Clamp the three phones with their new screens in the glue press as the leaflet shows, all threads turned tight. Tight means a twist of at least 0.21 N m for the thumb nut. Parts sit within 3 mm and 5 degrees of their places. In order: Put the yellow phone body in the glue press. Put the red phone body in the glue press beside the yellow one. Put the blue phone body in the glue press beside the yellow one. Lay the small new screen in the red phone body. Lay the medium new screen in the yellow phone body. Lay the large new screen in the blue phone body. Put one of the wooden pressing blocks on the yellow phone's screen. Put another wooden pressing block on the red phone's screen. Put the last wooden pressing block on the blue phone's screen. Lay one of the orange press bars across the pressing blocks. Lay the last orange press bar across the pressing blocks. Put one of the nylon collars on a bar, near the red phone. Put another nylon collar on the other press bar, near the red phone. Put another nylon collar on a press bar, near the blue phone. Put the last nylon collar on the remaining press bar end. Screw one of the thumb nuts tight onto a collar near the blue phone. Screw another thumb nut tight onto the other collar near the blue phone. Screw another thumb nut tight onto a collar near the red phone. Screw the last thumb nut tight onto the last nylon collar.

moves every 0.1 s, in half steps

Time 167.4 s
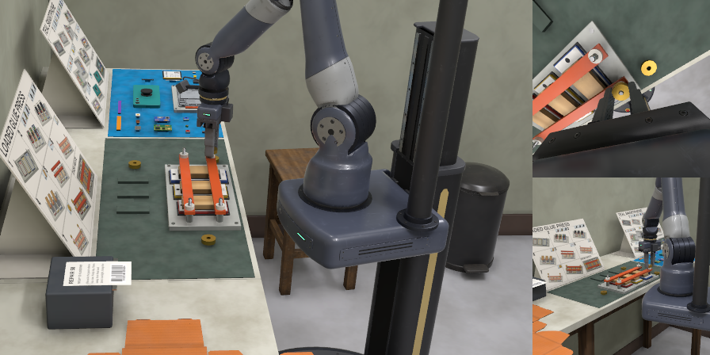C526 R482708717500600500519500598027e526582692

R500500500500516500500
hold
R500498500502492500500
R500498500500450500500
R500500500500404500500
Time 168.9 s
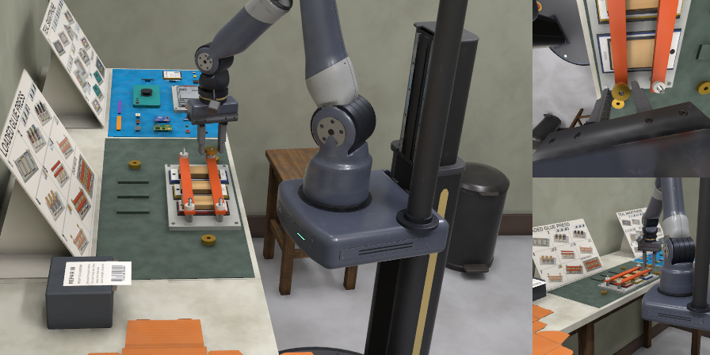C526 R481708717500600500411500453036e526582692

R500500500500382500500
R500500500500382502500
R500500500498382500500
R502498500498384500500
R500498500498382500500
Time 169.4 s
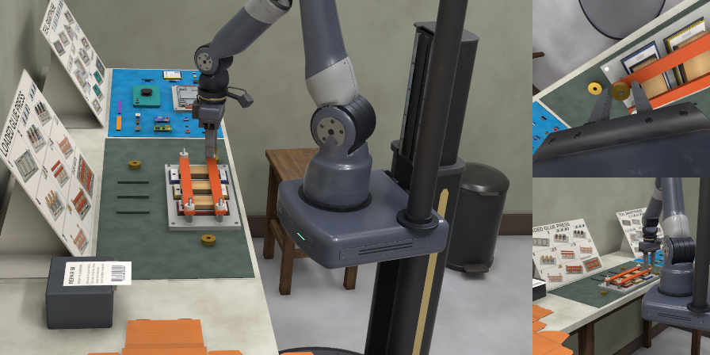C526 R481708717500600500492500400036e526582692

R500500500500382500500
R500500500500380500500
R502500498498382500500
R500500500498400502500
R500500500500420502480
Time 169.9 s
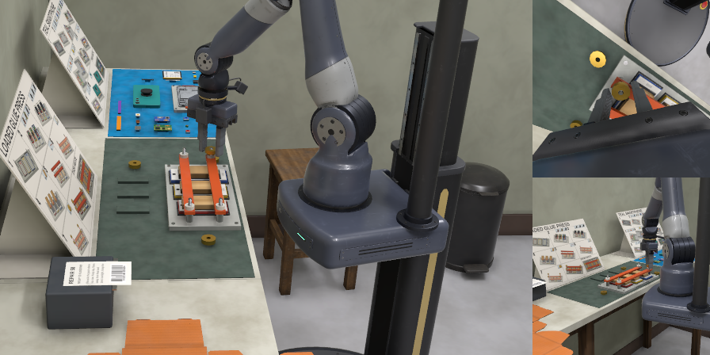C526 R481708717500600500589500455036e525582692

R502500500500452500500
hold
R500498500500498500500
hold
hold
R500500500500548500500
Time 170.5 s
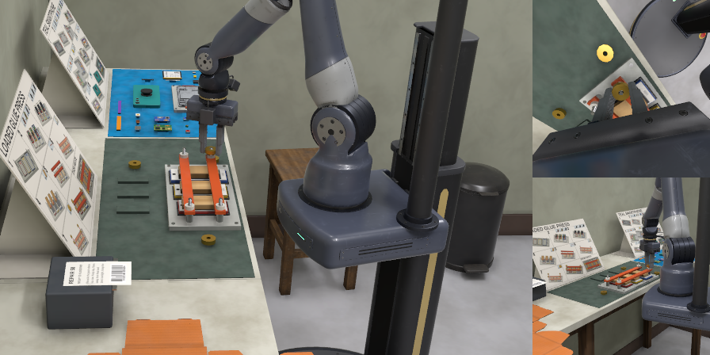C526 R481708717500600500597500475027e526582692

R500500500502594500500
R500500500502610500500
R500500500502612500500
R500500500502612500500
R502500500502608498500
